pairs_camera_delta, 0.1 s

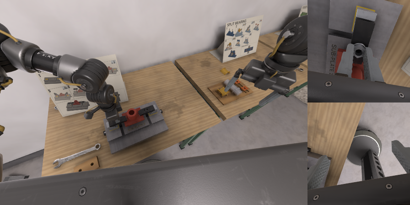R 337 -28 415, 0 56 83, 84 46 -31, 110. L -191 83 576, 0 55 83, -40 -76 51, 18. Base. Camera 641, 0 -56 -83

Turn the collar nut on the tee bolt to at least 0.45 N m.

R: position x=+0 y=+0 z=+0 | L: position x=+0 y=+0 z=+0 rotation rx=+0.0 ry=+15.6 rz=+23.6 grip=-18 | base forward=+0 left=+0 turn_left=+0.0
